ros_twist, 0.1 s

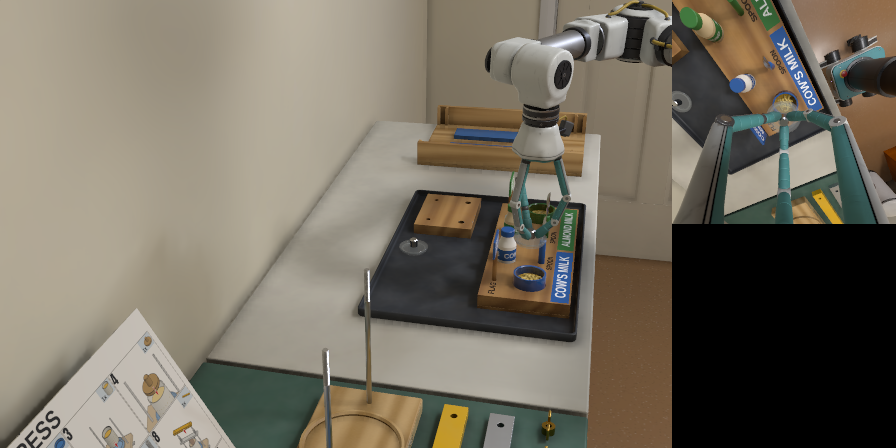R 428 -148 139, 1 0 -100, -57 82 -1, 10, tips 0 -11 199, 9 5 199, -11 7 199. Base. Camera 229 1260 836, 34 -83 -44, -93 -36 -3

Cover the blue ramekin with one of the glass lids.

twist: {linear: {x: -0.003, y: -0.001, z: -0.103}, angular: {x: 0.05, y: 0.03, z: -0.01}}
gripper: {position: 0.000}
thumb: {thumb_x: 0.000, thumb_y: 0.000, thumb_z: 0.000}
index: {index_x: 0.000, index_y: 0.000, index_z: 0.000}
middle: {middle_x: 0.000, middle_y: 0.000, middle_z: 0.000}
cmd_vel: {linear: {x: 0.000, y: 0.000}, angular: {z: 0.00}}
